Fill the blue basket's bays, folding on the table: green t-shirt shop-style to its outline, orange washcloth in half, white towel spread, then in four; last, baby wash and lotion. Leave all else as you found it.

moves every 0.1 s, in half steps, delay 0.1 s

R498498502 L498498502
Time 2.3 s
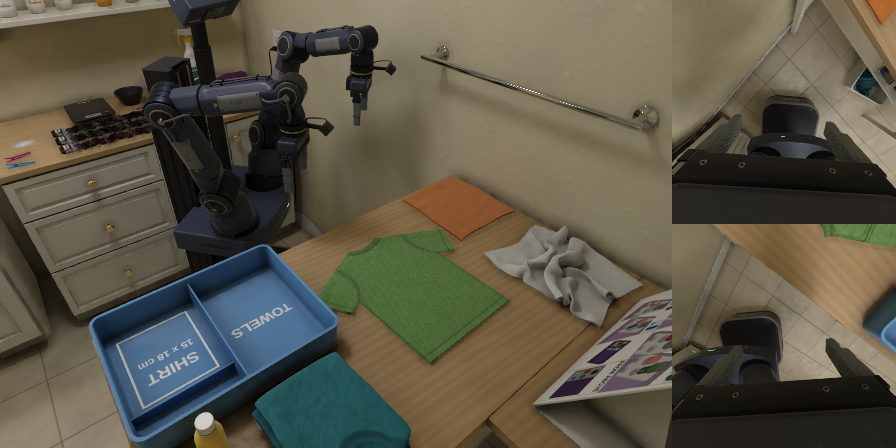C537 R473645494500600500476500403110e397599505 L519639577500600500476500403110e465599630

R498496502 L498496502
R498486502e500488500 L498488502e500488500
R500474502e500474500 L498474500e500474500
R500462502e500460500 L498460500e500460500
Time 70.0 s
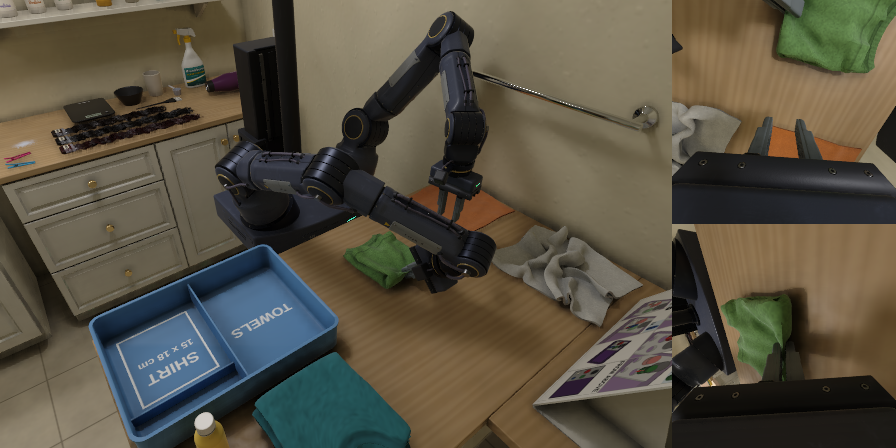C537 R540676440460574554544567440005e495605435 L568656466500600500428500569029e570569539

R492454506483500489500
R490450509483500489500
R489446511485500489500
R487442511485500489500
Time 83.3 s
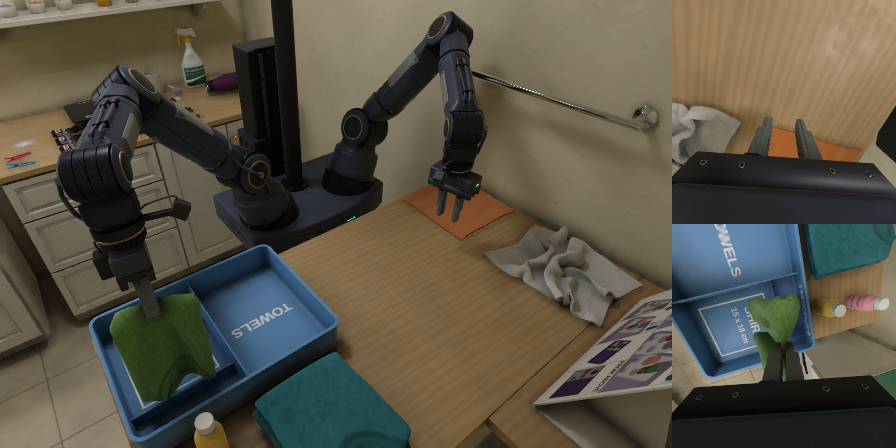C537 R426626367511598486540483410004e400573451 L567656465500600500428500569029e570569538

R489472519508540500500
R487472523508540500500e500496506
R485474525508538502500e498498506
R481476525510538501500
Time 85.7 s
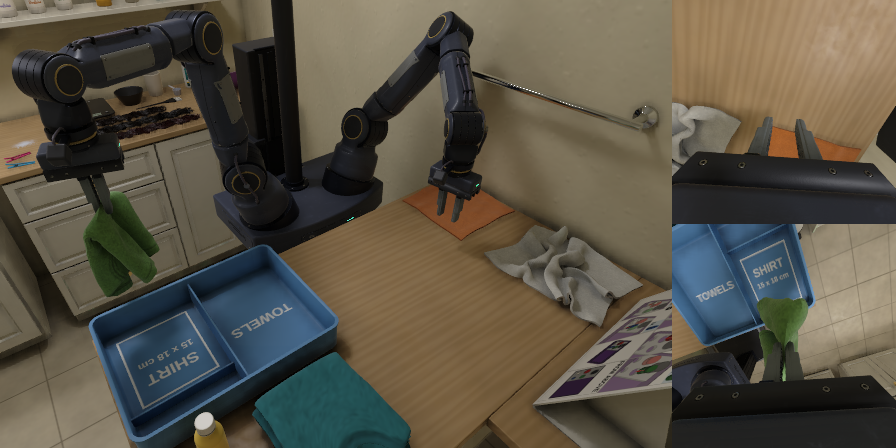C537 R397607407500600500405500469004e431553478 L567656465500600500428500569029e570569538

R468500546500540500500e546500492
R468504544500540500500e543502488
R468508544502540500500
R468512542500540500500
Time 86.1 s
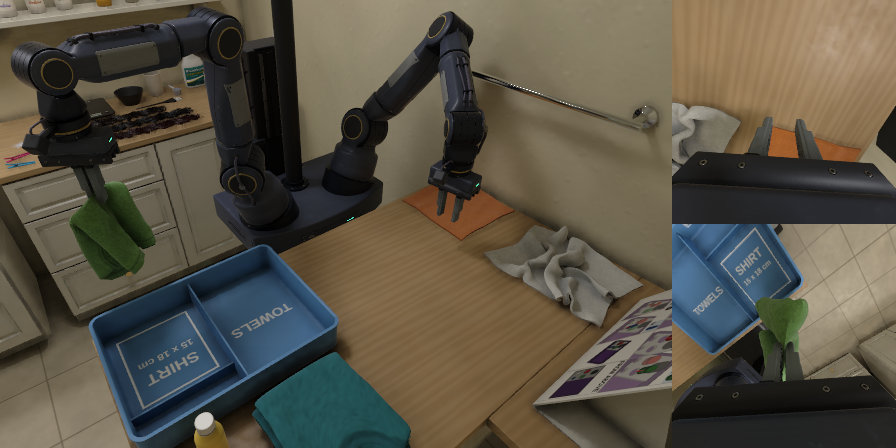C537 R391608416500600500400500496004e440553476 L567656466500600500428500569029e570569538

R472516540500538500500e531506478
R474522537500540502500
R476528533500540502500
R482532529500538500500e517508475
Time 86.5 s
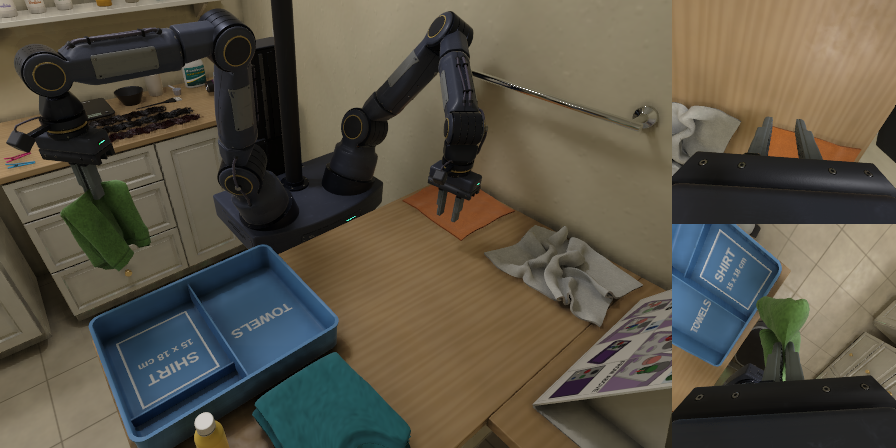C537 R385611424500600500403500525004e446554472 L567656466500600500428500569029e570569538

R485536523500538500500e518510469
R489540517500540500500
R493542512500540500500
R494542508500540500500
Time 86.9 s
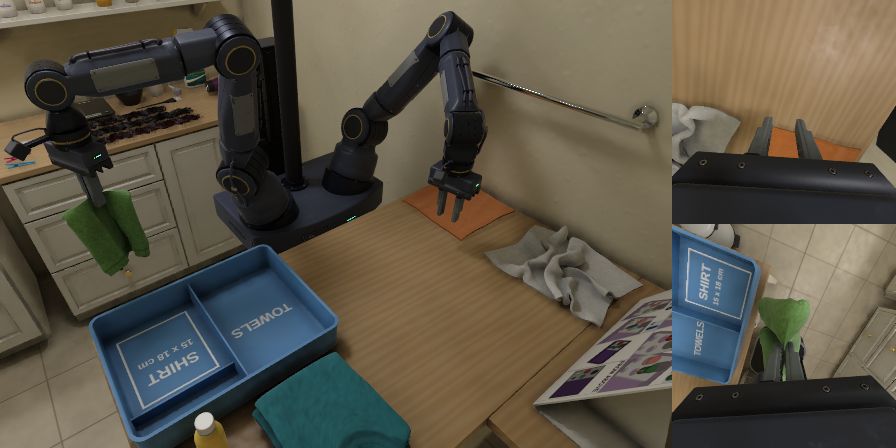C537 R382619428500600500414500551004e449555467 L567656465500600500428500569029e571569538

R496540506500540500500
R498540504500540500500
R500538502500536500500
R502536500500524500500
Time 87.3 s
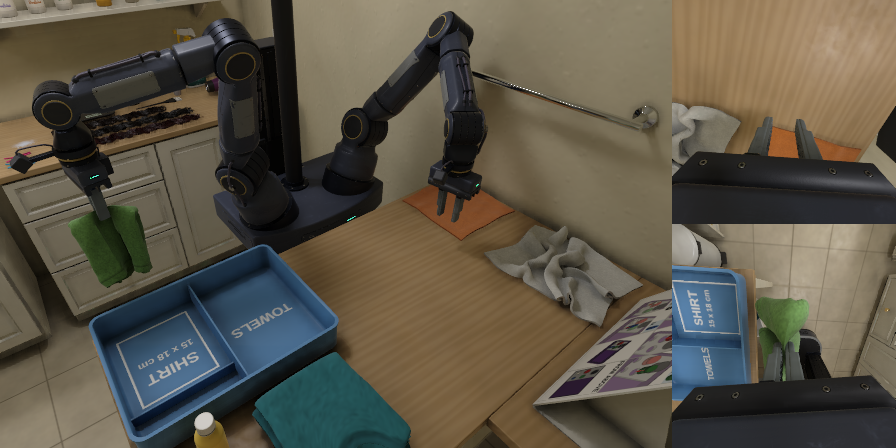C537 R381628429500600500432500573004e450557464 L567656466500600500428500569029e571569538

R502534498500512502500
R502532498
R502530498
R502528500
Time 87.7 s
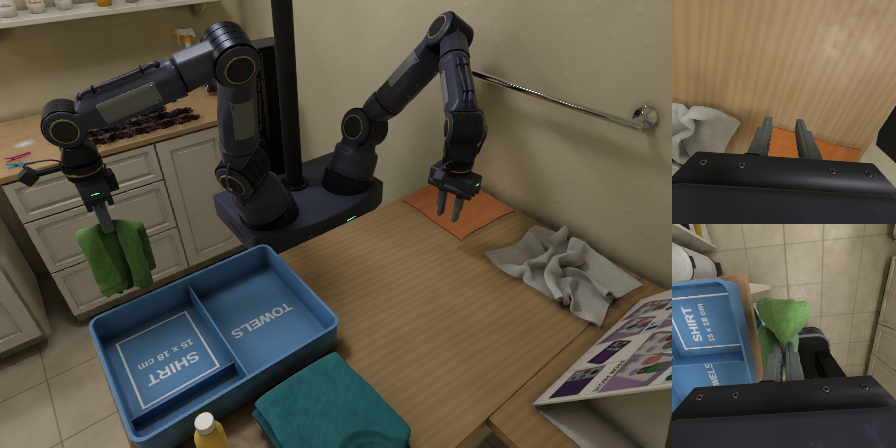C537 R381636428499600501441499581004e449557462 L567656466500600500428500569029e571569538

R502526500
R504524500
R502522498
R502524498
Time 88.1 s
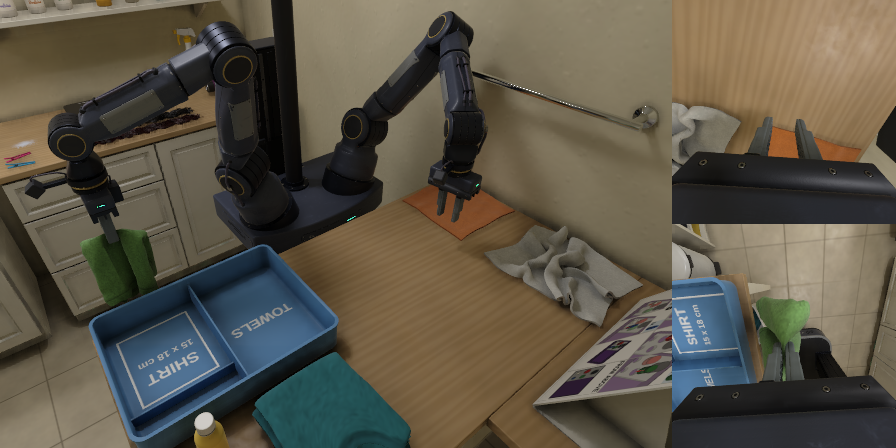C537 R382641428499600501441499580004e448557462 L567656466500600500428500569029e571569538

R504526496502500502500
R508528492504502504500
R511530487506502506500e496504492
R515530481506500506500e490502497
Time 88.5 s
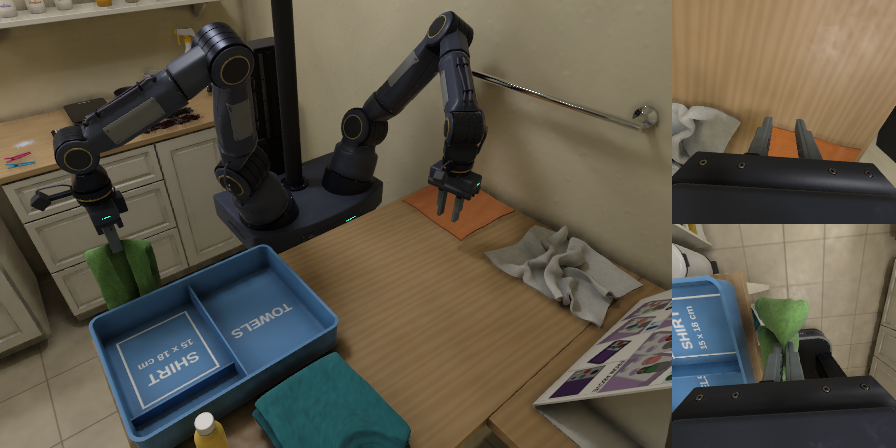C537 R383648426498600503441496581004e446558460 L567656466500600500428500569029e571569538

R521526475504500504500e494502492
R526522467504500504500e503508484
R528518462504500504500e513512475
R530512458506500504500
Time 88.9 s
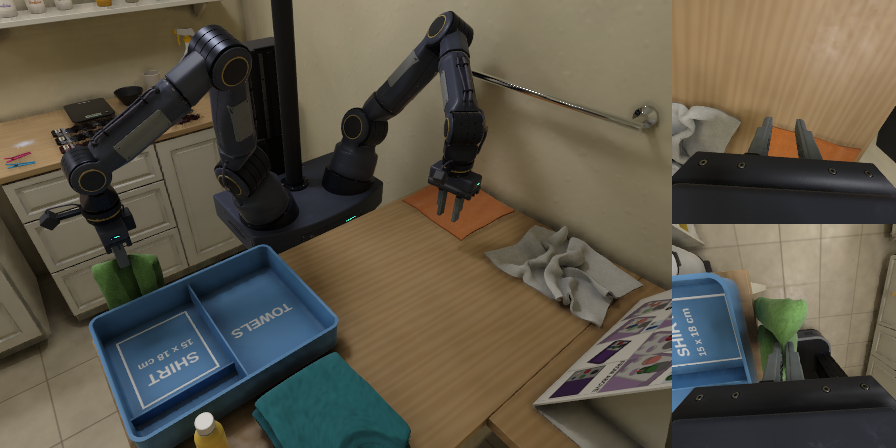C537 R387653421495600507441492581004e445558459 L567656466500600500428500569029e570569538

R532510458504500504500
R532508458504500504500
R532508458504500504500
R532506458504500504500
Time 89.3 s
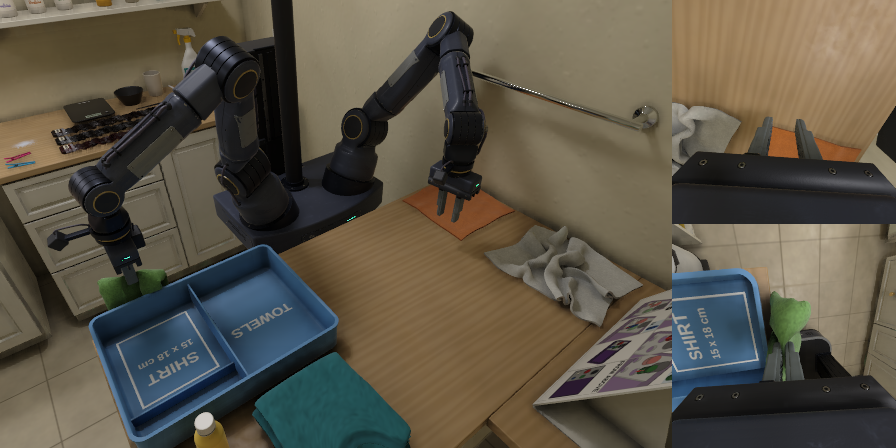C537 R393656412492599511441487580004e450562452 L567656465500600500428500569029e570569538

R532506458504500504500
R530506460504500504500
R530506462506500504500
R526506467504500504500
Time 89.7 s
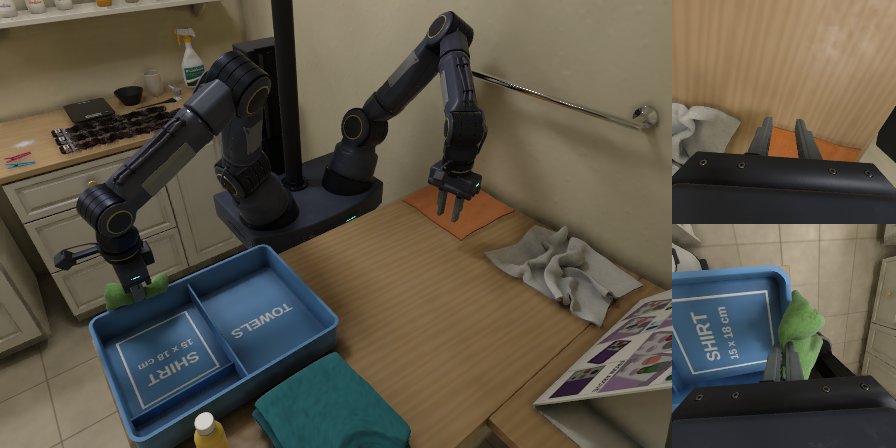C537 R400658403489598514442482579004e455567446 L567656466500600500428500569029e570569538

R524506471504500504500
R521504475504500504500
R515504479504500504500
R509502487502500502500
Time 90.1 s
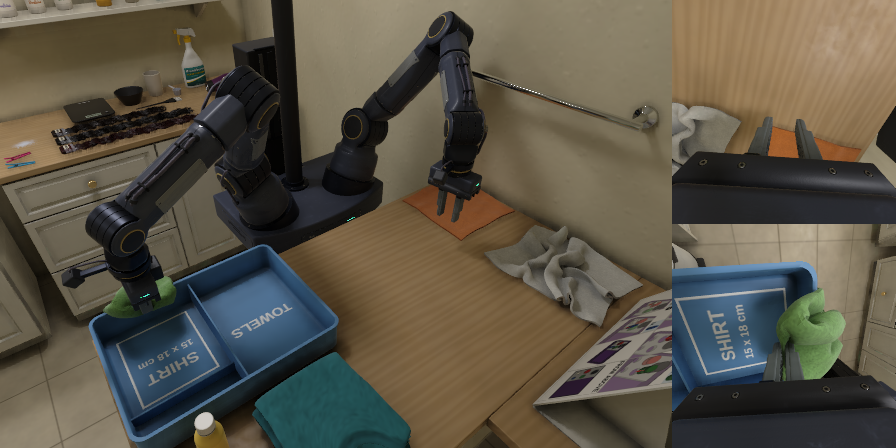C537 R406659396486597519443477578004e460572440 L567656466500600500428500569029e570569538

hold
hold
hold
hold
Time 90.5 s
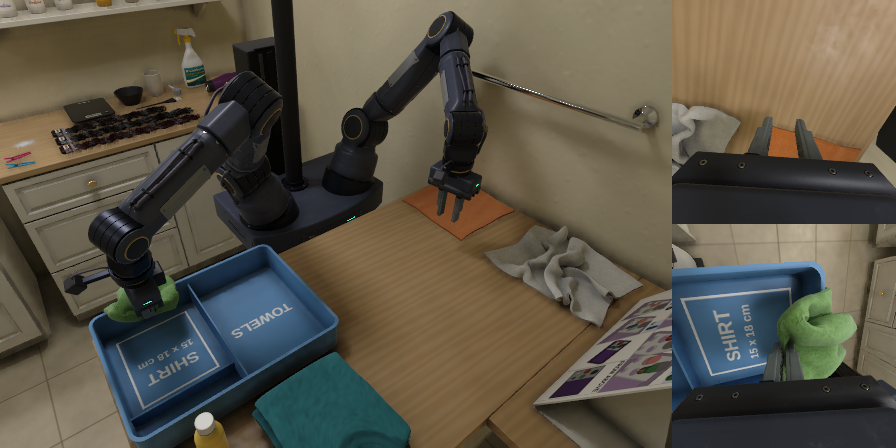C537 R406660394486597519443476578004e460573440 L567656466500600500428500569029e570569538

hold
hold
hold
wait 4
R504500494502500502500
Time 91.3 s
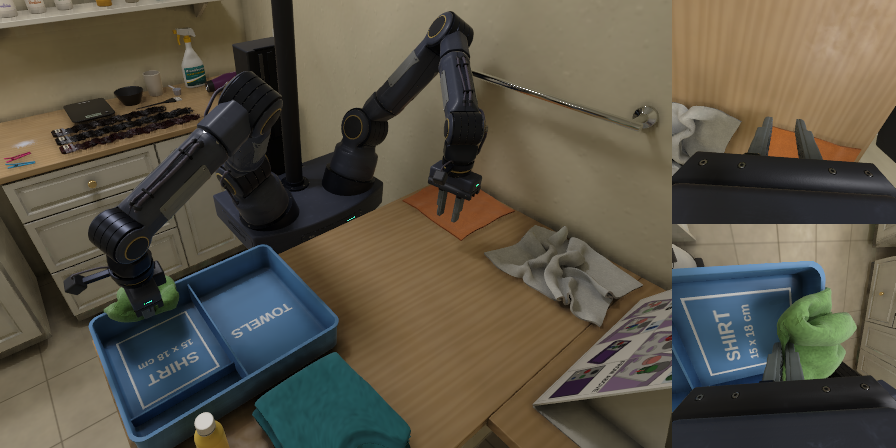C537 R406660394486597519443476578004e460573440 L567656466500600500428500569029e570569538

R509500487504500504500
R515502481506500504500
R517500479504500504500
R519502477504500504500e517528479
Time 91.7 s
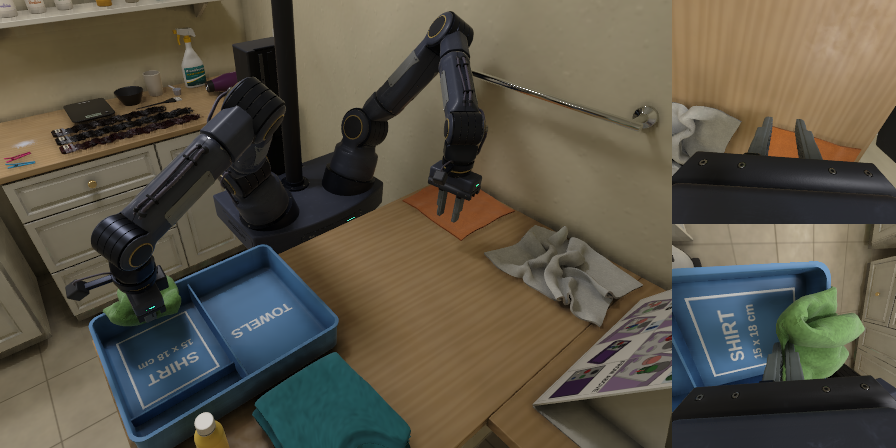C537 R408660392484596522443473578004e462575437 L567656466500600500428500569029e570569538

R521502475504500504500e517530477
R521504473506500504500
R523506473504500504500
R522508471504500504500
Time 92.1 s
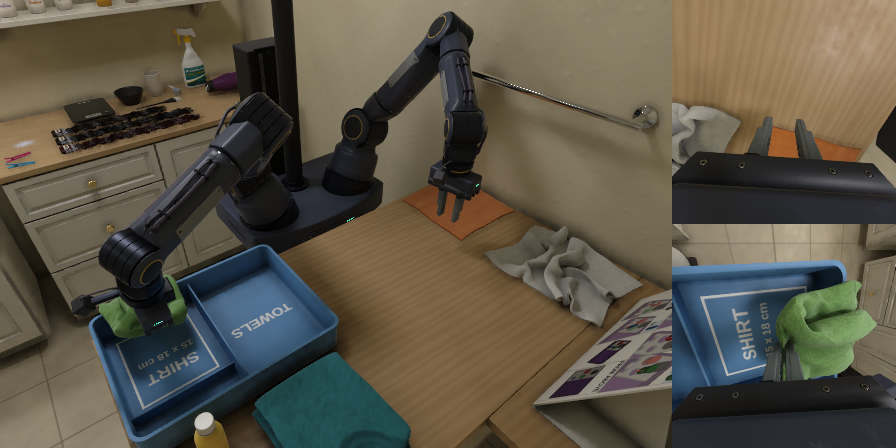C537 R412661386481595526444468576004e465581433 L567656466500600500428500569029e570569539

R524508469504500504500
R522510471506500504500
R522510471
R522512471504500502500
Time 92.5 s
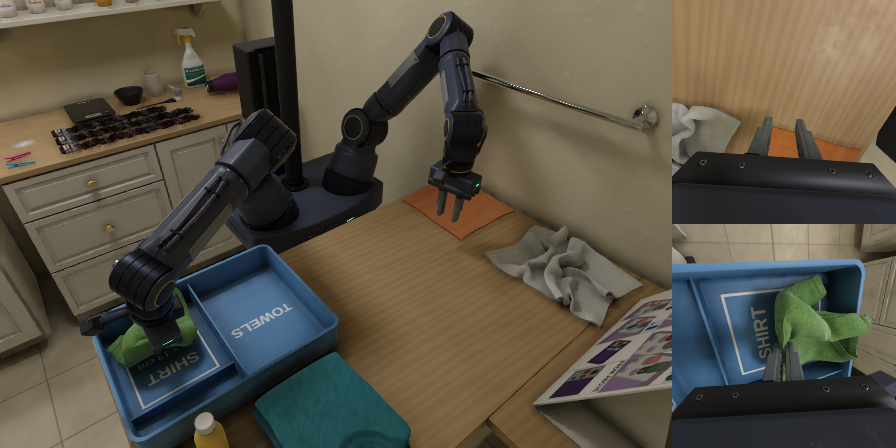C537 R417663380478593529445464575004e466587429 L567656466500600500428500569029e570569539

R521514473504500504500
R519518475504500504500
R517520479504500504500
R513520483504500504500
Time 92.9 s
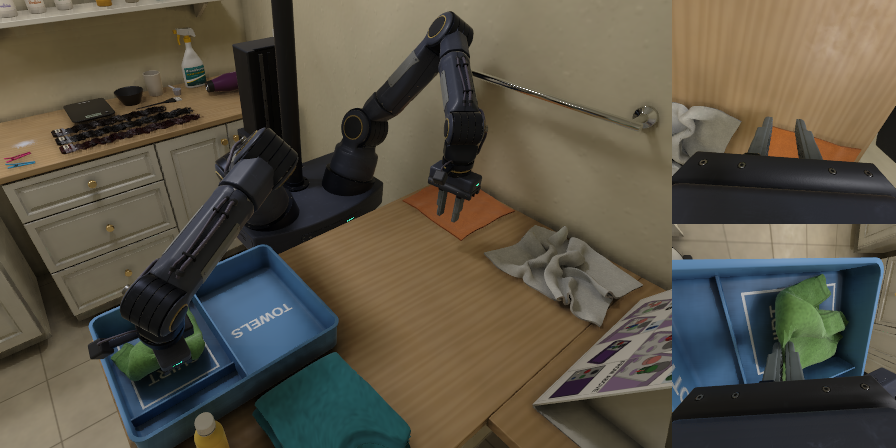C537 R422666373476592532446460574004e467593424 L567656465500600500428500569029e570569539

R509522487506500504500
R506522494506500504500
R502518500504500504500
R502510502
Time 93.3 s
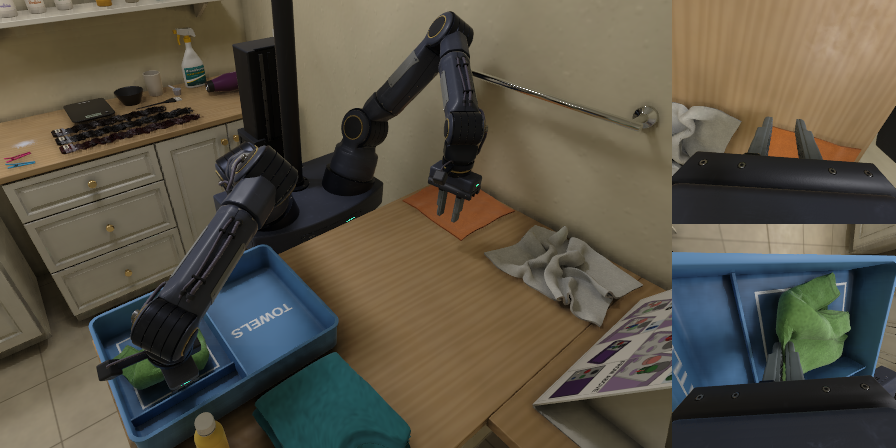C537 R424671370474590536447456572004e467600420 L567656465500600500428500569029e570569539

R500502502
hold
hold
R500498502500500500514
R500500502500500500520
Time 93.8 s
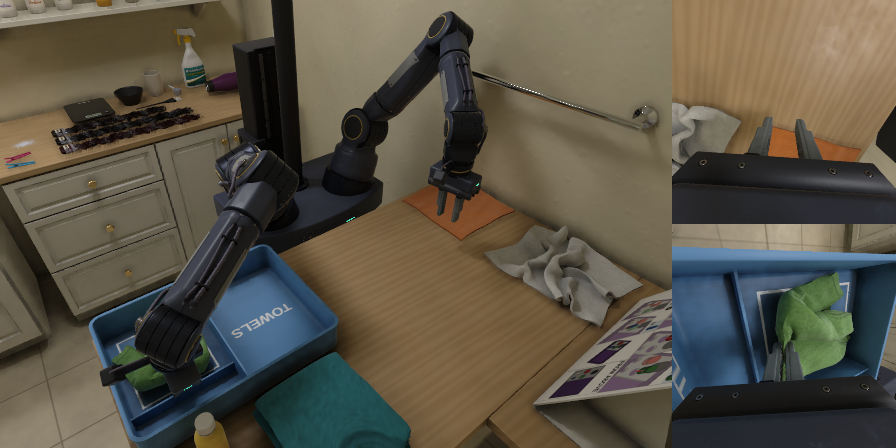C537 R424672370473589536447455572004e467601420 L567656466500600500428500569029e570569539

hold
hold
R502496498492500494500
R506494496485500489500
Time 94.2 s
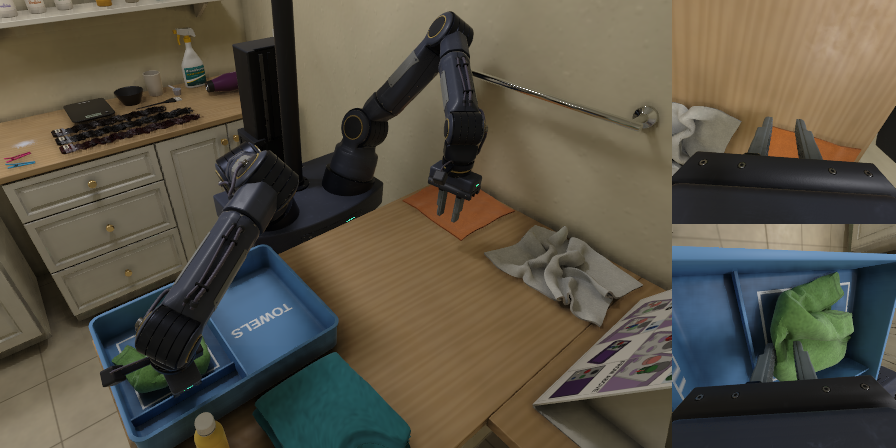C537 R424673370473589536447455572024e467601420 L567656465500600500428500569029e570569539

R510486491479500485500e499466518
R509480489477500483500e497462520
R507468490477500483500
R502456498479500485500
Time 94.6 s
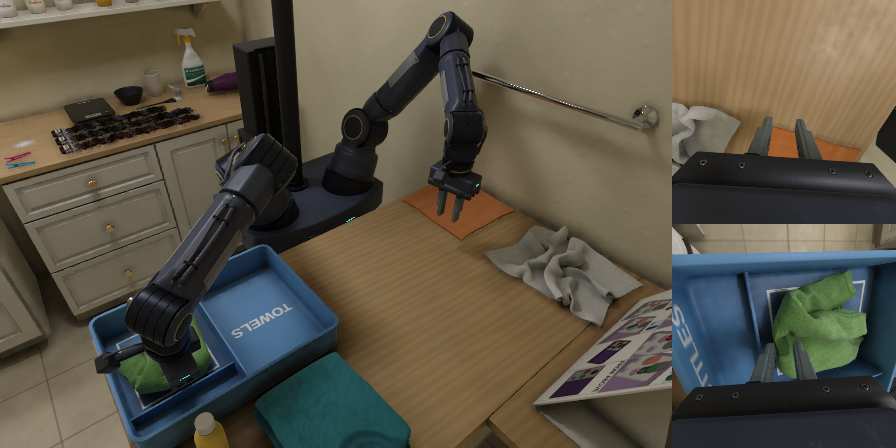C537 R426670368484596523443472577024e466594423 L567656465500600500428500569029e570569539

R497444512481500487500
R490436529483500487500
R482438543483500489500
R475448551485500489500
